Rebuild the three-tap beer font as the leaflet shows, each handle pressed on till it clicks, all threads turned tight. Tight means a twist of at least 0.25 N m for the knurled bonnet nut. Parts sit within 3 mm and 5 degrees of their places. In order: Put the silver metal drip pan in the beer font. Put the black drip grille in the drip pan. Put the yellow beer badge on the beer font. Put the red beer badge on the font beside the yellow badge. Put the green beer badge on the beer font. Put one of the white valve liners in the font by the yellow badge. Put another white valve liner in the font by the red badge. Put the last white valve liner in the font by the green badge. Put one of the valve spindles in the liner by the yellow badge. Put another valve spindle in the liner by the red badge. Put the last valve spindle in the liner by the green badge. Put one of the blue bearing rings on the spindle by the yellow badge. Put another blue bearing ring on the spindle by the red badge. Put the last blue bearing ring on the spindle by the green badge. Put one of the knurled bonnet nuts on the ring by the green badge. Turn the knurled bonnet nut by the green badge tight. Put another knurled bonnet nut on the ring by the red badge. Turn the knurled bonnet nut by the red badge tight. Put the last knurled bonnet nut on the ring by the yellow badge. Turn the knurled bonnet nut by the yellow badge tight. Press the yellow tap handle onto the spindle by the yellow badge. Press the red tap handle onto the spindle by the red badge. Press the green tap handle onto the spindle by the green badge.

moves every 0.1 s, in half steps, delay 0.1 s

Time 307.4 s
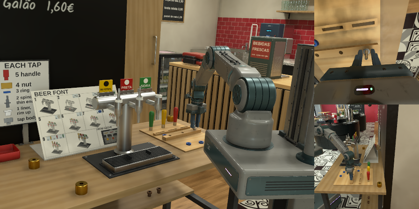C514 R562636675500600500578500562026e568533600

hold
hold
hold
R500474498
R496446491
R482424471
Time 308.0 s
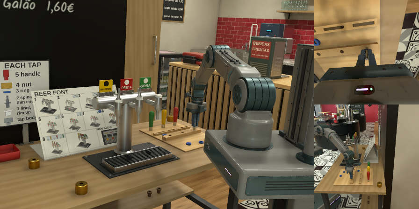C514 R562632675500600500578500562010e569531600

R469418450500500500500
R459416436
R456420431
R455424429
R455428427
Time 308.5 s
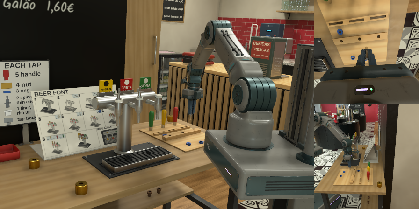C514 R553611661500600501579500562010e564507589

R452428425
R452430425
R452432423
R452432423
R452432423
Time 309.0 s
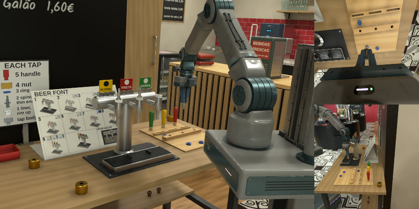C514 R540593641500600500579500562010e559486572

R451434421
R451436421
R451438421
R451440420498498500500
R448440418
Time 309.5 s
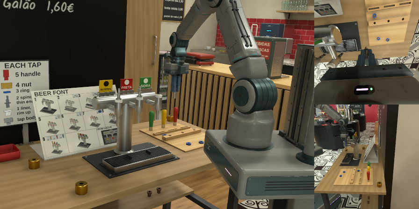C514 R527575620500600500579500562010e557472553

R448444416
R448450416
R448460418
R452474425
R465498445
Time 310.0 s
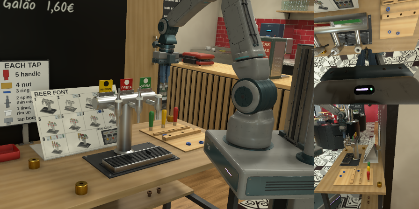C514 R512562598499600500578500562010e559465536

R479518466
R490516486
R497506497
hold
hold
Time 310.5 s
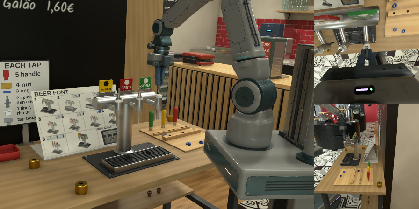C514 R508565592499600500578501562010e558464533

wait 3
R500502500
R500506500
R500510498
R500512498
R500512500
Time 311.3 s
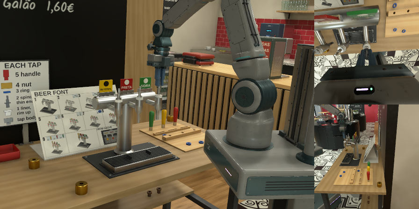C514 R508566592499600499578501562010e558464534

R500510500
R502510500
R501512498
R500512498501500498500
R500512500
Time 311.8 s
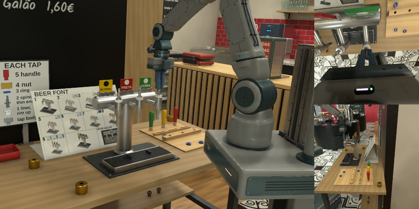C514 R508569591499600500578501562010e557465534

R500512500500500500500
R500510500
R500510500
R500510500
R500510500
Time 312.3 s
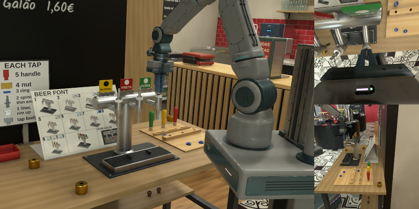C514 R508572591500600500578500562010e556465535

R500508500
hold
R500502500
hold
R500502500500500500510
hold
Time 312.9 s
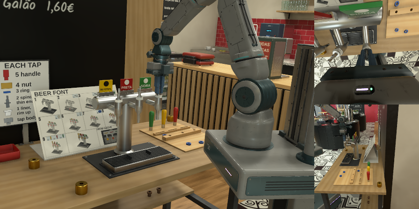C514 R508574591500600500578500562010e555466536

hold
hold
hold
hold
R500476500
R502448500
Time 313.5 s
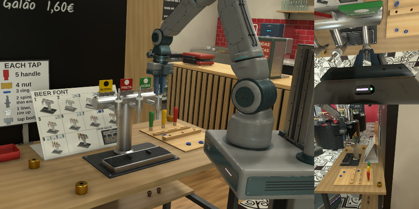C514 R508574591500600500578500562020e555466536

R505422505
R514414513
R534442535
R555486554500500500520
R563528561
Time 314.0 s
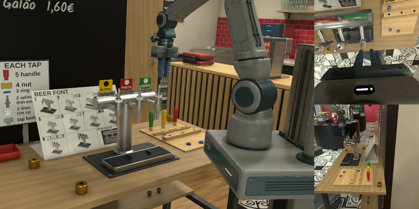C514 R514557596500600500578500562025e561463531

R558556558
R554572552
R551578549
R549580547
R546582544e495528561
